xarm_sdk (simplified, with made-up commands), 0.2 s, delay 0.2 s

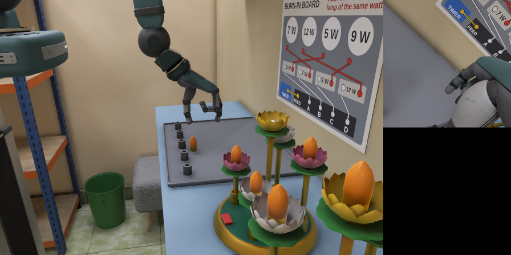R 503 -8 933, 1 0 -100, 100 -5 1, 39, tips 15 10 124, 15 84 125, 6 44 74. Base. Camera 371 -736 1193, 12 92 -36, 99 -15 -3
arm.set_servo_cartesian([502.7, -7.6, 933.4, 179.6, 0.2, 87.4])
arm.set_gripper_position(346)
arm.move_thumb(14.8, 9.6, 124.3)
arm.move_index(15.0, 83.6, 125.2)
arm.move_middle(6.2, 43.8, 74.1)
base.move(0.0, 0.0, 0.0)

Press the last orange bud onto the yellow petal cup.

arm.set_servo_cartesian([486.5, 62.6, 883.5, 179.7, -0.2, 96.3])
arm.set_gripper_position(349)
arm.move_index(15.0, 83.2, 125.2)
arm.move_middle(6.2, 43.8, 74.2)
